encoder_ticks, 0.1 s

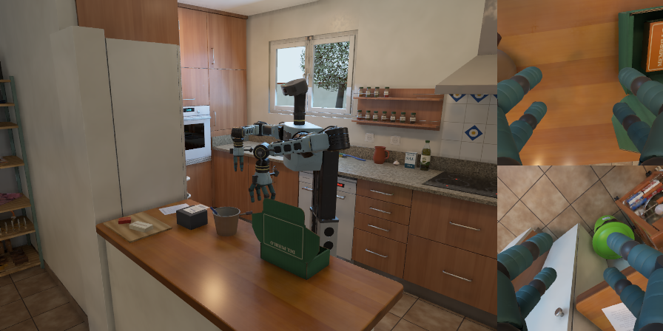R joints 84 68 -83 131 89 -93 -28, 367 -226 1137, 1 -2 -100, 0 100 -2, 46, tips 18 -31 131, 19 31 131, -19 31 131, -19 -31 131. L joints 48 113 -53 130 100 -78 -37, 307 416 1143, 0 0 -100, -52 86 0, 65, tips 19 41 131, 19 -41 131, -19 -41 131, -19 40 131. Torso joints 863. Base. Camera 494 1777 1627, -9 -97 -23, -100 10 -1
3007,2823,1106,3534,3057,985,1732,46,18,-31,131,19,31,131,-19,31,131,-19,-31,131,2598,3331,1441,3529,3183,1159,1622,65,19,41,131,19,-41,131,-19,-41,131,-19,40,131,863,0,0,2048

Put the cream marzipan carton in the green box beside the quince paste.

3007,2825,1106,3533,3057,986,1730,46,18,-31,132,19,30,131,-19,30,131,-19,-31,131,2597,3329,1443,3530,3182,1157,1624,66,19,42,131,19,-41,131,-19,-41,131,-19,41,131,863,37,-4,1979
